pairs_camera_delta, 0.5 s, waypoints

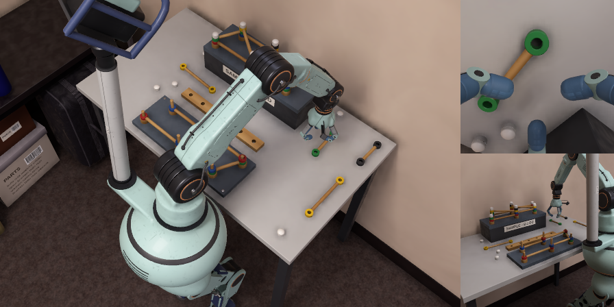R 309 -65 1850, 0 55 83, -85 -44 29, 45, tips 0 -31 133, 26 16 132, -27 15 132. Base. Camera 1576, -1 -55 -83

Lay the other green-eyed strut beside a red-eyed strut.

position x=+33 y=+15 z=+42 rotation rx=+0.3 ry=+5.2 rz=+7.0 grip=+1 thumb thumb_x=+0 thumb_y=+0 thumb_z=+0 index index_x=+0 index_y=+0 index_z=+0 middle middle_x=+0 middle_y=+0 middle_z=+0
